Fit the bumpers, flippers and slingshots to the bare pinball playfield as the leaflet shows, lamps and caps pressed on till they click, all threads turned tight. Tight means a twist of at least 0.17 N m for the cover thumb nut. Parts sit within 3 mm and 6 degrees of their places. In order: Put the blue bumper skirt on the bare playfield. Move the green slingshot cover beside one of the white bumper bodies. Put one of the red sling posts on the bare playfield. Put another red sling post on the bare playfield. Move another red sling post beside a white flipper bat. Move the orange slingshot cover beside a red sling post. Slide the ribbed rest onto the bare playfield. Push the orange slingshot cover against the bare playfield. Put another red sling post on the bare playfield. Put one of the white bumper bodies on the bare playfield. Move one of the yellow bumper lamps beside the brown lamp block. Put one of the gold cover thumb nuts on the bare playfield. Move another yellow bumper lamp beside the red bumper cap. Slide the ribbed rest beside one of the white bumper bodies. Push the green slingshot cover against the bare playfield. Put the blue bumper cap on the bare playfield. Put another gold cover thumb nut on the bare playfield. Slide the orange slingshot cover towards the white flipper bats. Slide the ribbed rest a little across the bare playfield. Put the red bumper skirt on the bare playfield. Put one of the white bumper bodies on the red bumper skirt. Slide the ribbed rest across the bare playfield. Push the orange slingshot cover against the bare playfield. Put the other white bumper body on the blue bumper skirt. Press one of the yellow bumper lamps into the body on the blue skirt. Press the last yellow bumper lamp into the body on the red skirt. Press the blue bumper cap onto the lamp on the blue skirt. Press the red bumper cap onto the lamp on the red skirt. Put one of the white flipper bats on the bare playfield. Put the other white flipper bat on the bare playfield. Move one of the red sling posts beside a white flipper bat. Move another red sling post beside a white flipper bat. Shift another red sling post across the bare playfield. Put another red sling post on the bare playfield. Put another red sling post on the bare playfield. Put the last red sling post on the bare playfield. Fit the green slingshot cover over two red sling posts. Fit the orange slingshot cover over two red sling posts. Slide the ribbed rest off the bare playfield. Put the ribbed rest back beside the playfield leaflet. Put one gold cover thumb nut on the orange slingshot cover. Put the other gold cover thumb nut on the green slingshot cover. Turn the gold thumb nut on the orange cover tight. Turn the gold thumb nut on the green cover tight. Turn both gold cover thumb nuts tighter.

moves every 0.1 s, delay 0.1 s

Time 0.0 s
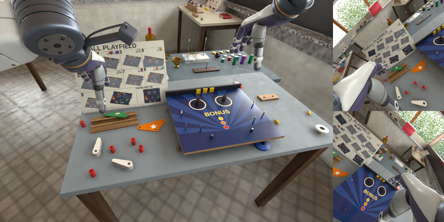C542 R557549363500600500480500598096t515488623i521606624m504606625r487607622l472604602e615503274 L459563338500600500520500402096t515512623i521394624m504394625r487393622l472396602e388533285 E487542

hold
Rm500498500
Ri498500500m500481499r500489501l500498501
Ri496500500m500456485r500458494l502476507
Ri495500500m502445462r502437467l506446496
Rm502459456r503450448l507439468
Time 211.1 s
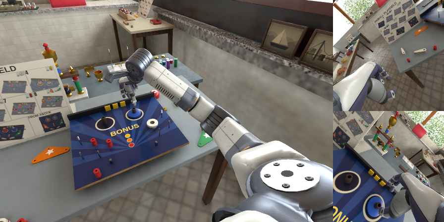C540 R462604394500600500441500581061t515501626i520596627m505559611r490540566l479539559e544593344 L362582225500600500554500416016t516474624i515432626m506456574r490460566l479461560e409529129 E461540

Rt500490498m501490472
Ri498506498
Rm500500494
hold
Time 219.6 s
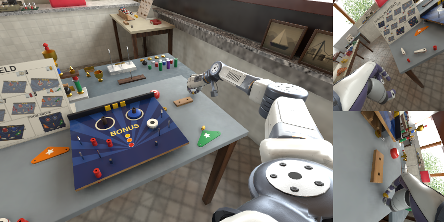C540 R540629443509587549402500517001t515535624i516559626m507545563r490543556l478541551e581571341 L362582225500600500554500416016t516474624i515432626m506456574r490460566l479461560e409529129 E461540

R501505500m500500503r500499502
hold
Rt500508498i501493498
Rt501509497i502491497
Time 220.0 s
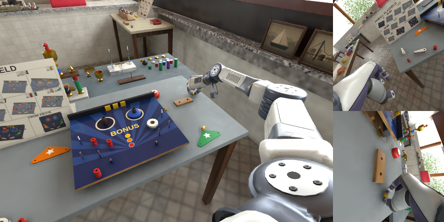C540 R540630443509586550402500517001t515535624i516559626m507545566r490542558l479541553e581571341 L362582225500600500554500416016t516474624i515432626m506456574r490460566l479461560e409529129 E461540

Rt501510497i502490497m500500498r500501499l500500499
Rt501508498i502492498
Rt500502499i500497499m500500499r500500499
Rt500499500i500501500m500500501r500499501l500500501
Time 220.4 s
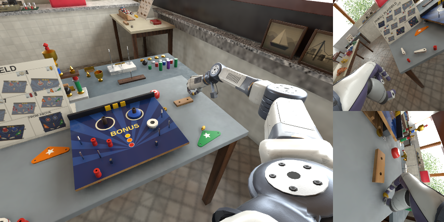C540 R540630443509586550402500517002t515535624i516559626m507545565r490542558l478541552e581571341 L362582225500600500554500416016t516474624i515432626m506456574r490460566l479461560e409529129 E461540

Rt500496500i499503500
R500502500t500495500i499505500m500500501
Rt500488500i499514499m500498503r500499503l500500502
Rt500491500i499515499m500499505r500498503
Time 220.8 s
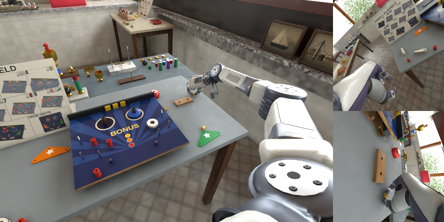C540 R540630443509586550402500517010t515529624i515563626m507544566r490541559l478541554e581571341 L362582225500600500554500416016t516474624i515432626m506456574r490460566l479461560e409529129 E461540

Rt500495500i500513499m499501504r500498503l501498503
Rm499500505r500499503l501498503
Rt500501500m500500504r500501504l501498504
Rt501505499i501494500m500499502r500501502l500500502
